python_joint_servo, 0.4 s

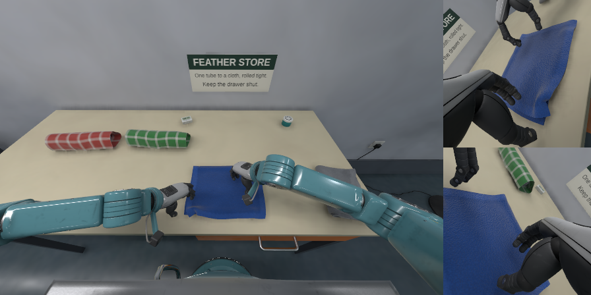R joints 46 35 -65 124 28 -80 43, 401 -70 871, -5 -3 -100, 86 51 -6, 57, tips 15 11 125, 22 82 126, 4 83 125. L joints 49 57 -82 140 20 -64 53, 329 133 861, 0 0 -100, -81 59 0, 57, tips 15 -11 124, 21 -83 125, 4 -83 125. Torso joints 318. Base. Head 0 49. Camera 142 0 1371, 66 0 -75, 0 -100 0
right.servo_j([0.797, 0.602, -1.137, 2.166, 0.488, -1.392, 0.755])
right.gripper.move(0.057)
right.move_thumb(0.015, 0.011, 0.125)
right.move_index(0.022, 0.082, 0.126)
right.move_middle(0.004, 0.083, 0.125)
left.servo_j([0.861, 0.997, -1.432, 2.446, 0.357, -1.116, 0.923])
left.gripper.move(0.057)
left.move_thumb(0.015, -0.011, 0.124)
left.move_index(0.021, -0.083, 0.125)
left.move_middle(0.004, -0.083, 0.125)
torso.move(0.318)
base.move(0.000, 0.000, 0.000)
head.move(0.002, 0.851)

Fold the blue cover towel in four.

right.servo_j([0.917, 0.536, -1.182, 1.979, 0.688, -1.218, 0.463])
right.gripper.move(0.059)
right.move_thumb(0.015, 0.010, 0.125)
right.move_index(0.022, 0.083, 0.126)
left.servo_j([0.994, 1.035, -1.514, 2.358, 0.580, -0.865, 0.604])
left.gripper.move(0.058)
left.move_thumb(0.015, -0.010, 0.124)
left.move_index(0.021, -0.084, 0.125)
left.move_middle(0.004, -0.084, 0.125)
